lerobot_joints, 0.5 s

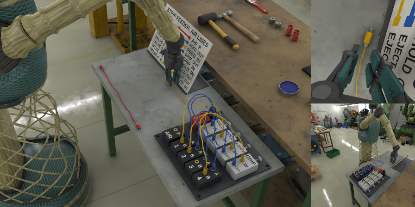R joints 121 -2 20 94 -29 -32 114, 763 -26 798, -1 1 -100, 97 23 0, 23. Torso joints 635. Base. Camera 431 -1489 2052, 12 72 -69, 99 -16 0
{"j1.pos": 120.8, "j2.pos": -1.9, "j3.pos": 19.7, "j4.pos": 93.9, "j5.pos": -29.2, "j6.pos": -31.9, "j7.pos": 114.4, "grip.pos": 20, "t1.pos": 634.8, "forward.pos": 0.0, "left.pos": 0.0, "turn_left.pos": 0.0}

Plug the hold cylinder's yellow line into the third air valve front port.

{"j1.pos": 118.2, "j2.pos": -4.0, "j3.pos": 19.0, "j4.pos": 92.5, "j5.pos": -28.7, "j6.pos": -30.1, "j7.pos": 115.0, "grip.pos": 20, "t1.pos": 634.9, "forward.pos": 0.0, "left.pos": 0.0, "turn_left.pos": 0.0}
